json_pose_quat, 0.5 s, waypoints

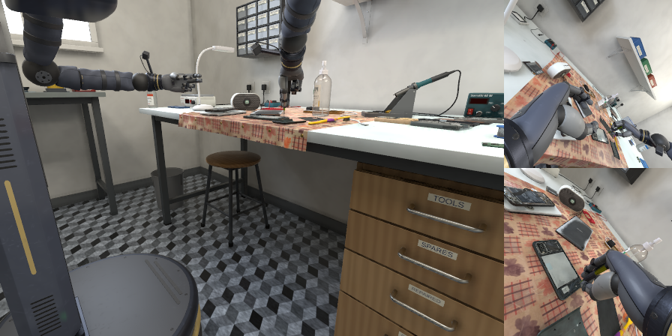R 598 -137 816, 12 12 -98, 75 64 17, 2, tips 16 39 123, 23 59 125, 6 53 123, -10 43 56, -22 42 51. L 470 230 905, 29 -96 0, -96 -29 0, 35, tips 15 -22 124, 24 -72 125, 6 -72 125, -10 -40 66, -22 -39 59. Base. Camera -69 -724 856, 63 72 -29, 75 -66 0
{"right": {"position": [0.598, -0.137, 0.816], "rotation": [0.030, 0.416, 0.905, 0.082], "gripper": 0.002, "thumb": [0.016, 0.039, 0.123], "index": [0.023, 0.059, 0.125], "middle": [0.006, 0.053, 0.123], "ring": [-0.010, 0.043, 0.056], "little": [-0.022, 0.042, 0.051]}, "left": {"position": [0.470, 0.230, 0.905], "rotation": [0.421, 0.567, -0.422, 0.569], "gripper": 0.035, "thumb": [0.015, -0.022, 0.124], "index": [0.024, -0.072, 0.125], "middle": [0.006, -0.072, 0.125], "ring": [-0.010, -0.040, 0.066], "little": [-0.022, -0.039, 0.059]}, "base": [0.000, 0.000, 0.000]}

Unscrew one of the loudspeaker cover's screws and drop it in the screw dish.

{"right": {"position": [0.599, -0.138, 0.808], "rotation": [0.011, 0.243, 0.967, 0.082], "gripper": 0.000, "thumb": [0.015, 0.055, 0.117], "index": [0.021, 0.047, 0.121], "middle": [0.006, 0.051, 0.122], "ring": [-0.010, 0.044, 0.055], "little": [-0.021, 0.041, 0.051]}, "left": {"position": [0.471, 0.230, 0.904], "rotation": [0.421, 0.567, -0.422, 0.568], "thumb": [0.016, -0.022, 0.124], "index": [0.024, -0.071, 0.125], "little": [-0.021, -0.039, 0.059]}}
